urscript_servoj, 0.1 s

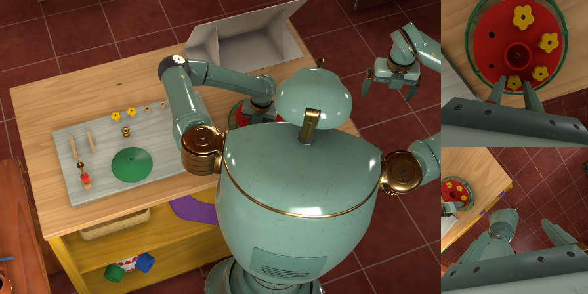R joints 123 57 -82 126 -110 133 -155, 340 -233 1170, 0 -1 -100, 0 -100 1, 110. L joints 89 28 -111 106 99 -81 97, 416 104 834, 0 0 -100, -14 -99 0, 37. Torso joints 325. Camera -683 128 2393, 54 5 -84, 12 -99 2
servoj([2.1482, 1.0010, -1.4267, 2.2052, -1.9121, 2.3207, -2.7053]) # right
rq_move(0) # right
servoj([1.5592, 0.4895, -1.9302, 1.8483, 1.7290, -1.4201, 1.6929]) # left
rq_move(170) # left
set_torso([0.325])

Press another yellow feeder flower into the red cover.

servoj([2.1476, 1.0009, -1.4263, 2.2061, -1.9118, 2.3204, -2.7041]) # right
servoj([1.6014, 0.5089, -1.9226, 1.8857, 1.7718, -1.4443, 1.7041]) # left
